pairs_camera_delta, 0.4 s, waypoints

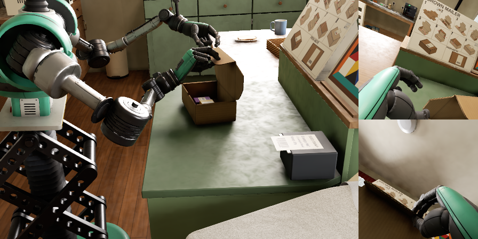R 115 -188 1302, 97 3 23, 12 -92 -37, 0, tips 16 44 122, 24 59 125, 7 59 125, -11 43 56, -22 42 51. L 112 -287 1518, 32 78 -54, -94 19 -28, 43, tips 15 -17 124, 23 -76 125, 6 -76 125, -10 -40 66, -22 -39 59. Base. Camera 567, -5 -91 -42

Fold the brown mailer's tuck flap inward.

R: position x=+3 y=+9 z=+6 rotation rx=+0.3 ry=+1.4 rz=-3.0 thumb thumb_x=+1 thumb_y=+11 thumb_z=-4 index index_x=-2 index_y=-7 index_z=-2 middle middle_x=+0 middle_y=-8 middle_z=-3 ring ring_x=+1 ring_y=+0 ring_z=+1 little little_x=+0 little_y=+0 little_z=+0 | L: position x=+0 y=+1 z=+0 rotation rx=+0.0 ry=+0.0 rz=+0.0 grip=+1 thumb thumb_x=+0 thumb_y=+0 thumb_z=+0 index index_x=+0 index_y=+1 index_z=+0 middle middle_x=+1 middle_y=+0 middle_z=+0 ring ring_x=+0 ring_y=+0 ring_z=-1 little little_x=+0 little_y=+0 little_z=+0 | base forward=+0 left=+0 turn_left=+0.0
